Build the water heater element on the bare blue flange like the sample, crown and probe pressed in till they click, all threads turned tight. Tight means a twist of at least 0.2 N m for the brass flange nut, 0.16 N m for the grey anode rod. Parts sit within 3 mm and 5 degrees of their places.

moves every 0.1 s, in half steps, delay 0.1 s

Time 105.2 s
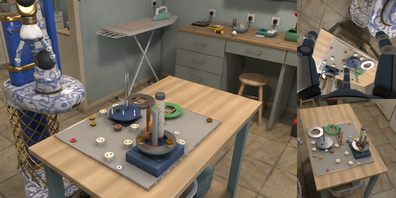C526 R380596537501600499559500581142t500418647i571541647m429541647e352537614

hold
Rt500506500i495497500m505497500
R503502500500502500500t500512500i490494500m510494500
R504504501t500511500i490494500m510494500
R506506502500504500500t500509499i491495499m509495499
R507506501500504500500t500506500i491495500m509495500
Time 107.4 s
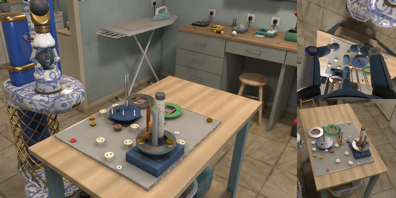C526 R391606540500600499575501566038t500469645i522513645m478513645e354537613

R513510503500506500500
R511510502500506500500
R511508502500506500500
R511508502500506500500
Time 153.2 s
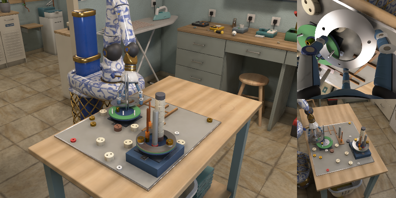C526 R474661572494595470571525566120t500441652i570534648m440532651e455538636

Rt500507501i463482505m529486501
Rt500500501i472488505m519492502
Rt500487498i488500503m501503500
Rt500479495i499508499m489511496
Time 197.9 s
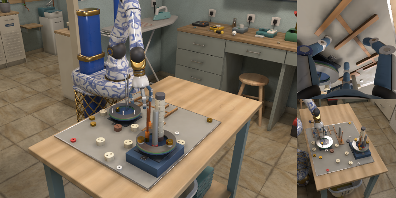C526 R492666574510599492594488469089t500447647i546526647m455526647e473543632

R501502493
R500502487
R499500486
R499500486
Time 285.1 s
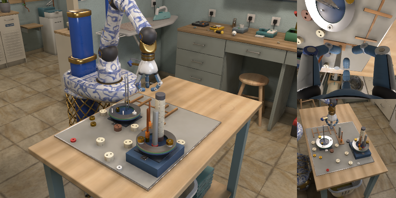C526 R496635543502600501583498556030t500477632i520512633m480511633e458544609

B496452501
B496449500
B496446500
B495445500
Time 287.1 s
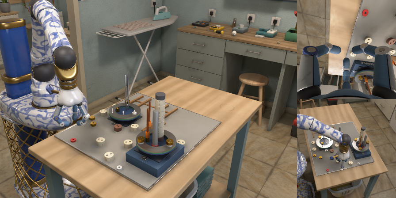C526 R430635470502600501583498556030t500477632i520512633m480511633e393544537

hold
hold
hold
hold
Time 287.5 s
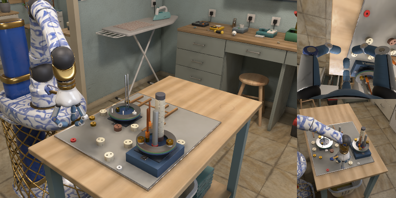C526 R430635470502600501583498556030t500477632i520512633m480511633e392544537

hold
hold
R523516491
R551534480
R574552471499500502500
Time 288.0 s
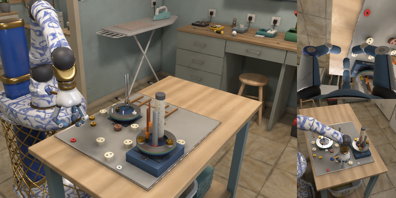C526 R433637469502600501583498556030t500477632i520512633m480511633e396547533

R588562467
R596566464
R598568462
R598568462497500500500
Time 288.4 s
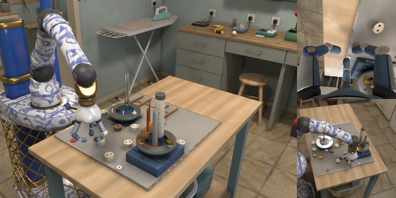C526 R452650461500600501583499556030t500477632i520512633m480511633e410561521

R593564464
R578554469
R559542477
R532522487498502499500
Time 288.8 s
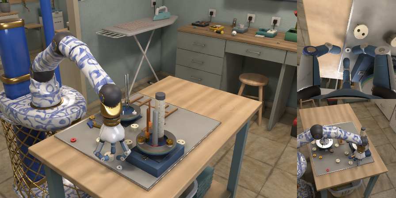C526 R469662455500600501583500556030t500477632i520512633m480511633e420575514

hold
R500498500498500499500
R500498500
hold
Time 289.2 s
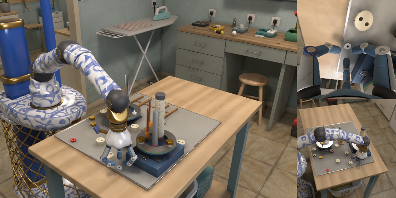C526 R473665453500600500583500556030t500477632i520512633m480511633e422580513

hold
R499522504
R498544509
R499542507
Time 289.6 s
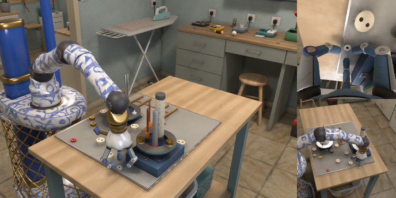C526 R473670454500600500583500556030t500477632i520512633m480511633e423581513

R500528503
R499514502
hold
Ri501500500
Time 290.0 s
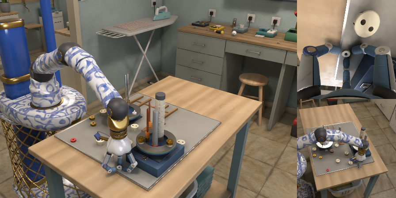C526 R473673455500600500583500556030t500477632i519512632m480511632e423582512

hold
Rt500503500i498498500m502499500
Rt500505500i496498500m504498500
hold
Rt500504501i496498501m504498501
Rt500503501i496498501m504498501
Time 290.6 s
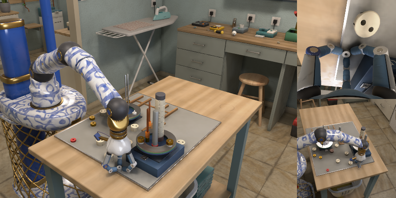C526 R473673455500600500583500556020t500482632i516509632m484509632e423582512

Rt500503500i497498500
Rt500500499i499499499m501499499
Rt500501498i497498497m503498497
Rt500503497i494496496m506497496
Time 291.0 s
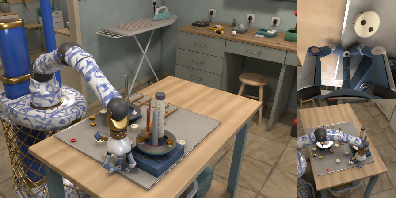C526 R473673455500600500583500556016t500483632i514508632m486508632e423582512

hold
Rt500504498i494497497m506497497
hold
hold
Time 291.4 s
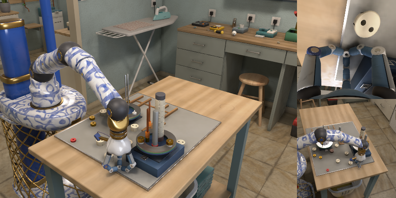C526 R473673455500600500583500556014t500484631i513507631m487507631e423582512

R500502500
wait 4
R500476500
R499452504
R490450533500502500500
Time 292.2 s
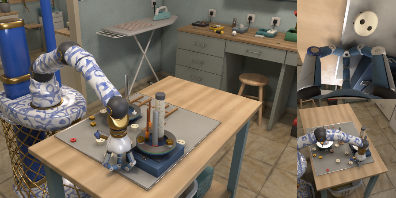C526 R473668455500600500583500556015t500484631i513508632m487507631e422580513

R483462567
R477468598500504500500
R474472617
R477476627502502501500
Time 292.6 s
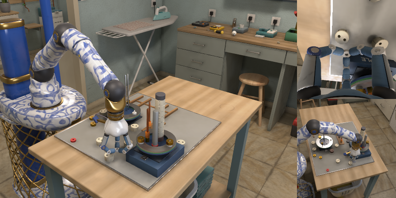C526 R469662471501600499584500554015t500484631i513508632m487507631e419567522

R480480629502502501500
R480482629
R481484631
R481484631503502503500
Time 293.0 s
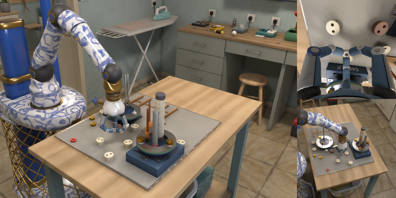C526 R464657502501600499585500553015t500484631i513508632m487507631e409549542

R481484628
R481486628502502501500
R482488626502504501500
R485490605
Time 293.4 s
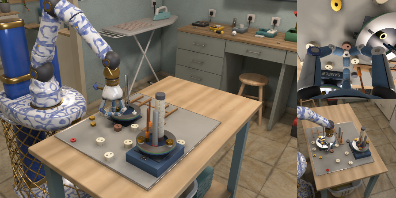C526 R460654530500600499586500551015t500484631i513508632m487507631e400542555

R489492578502502501500
R495494543
R498498514
hold
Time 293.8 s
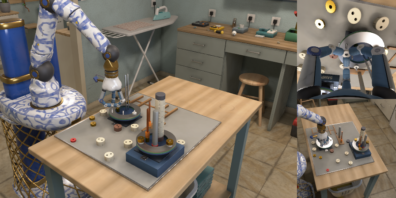C526 R458653541500600499587500550015t500484631i513508632m487507631e397540559

R500500500
R500500500
R498504499t500503499i494496496
R496510499
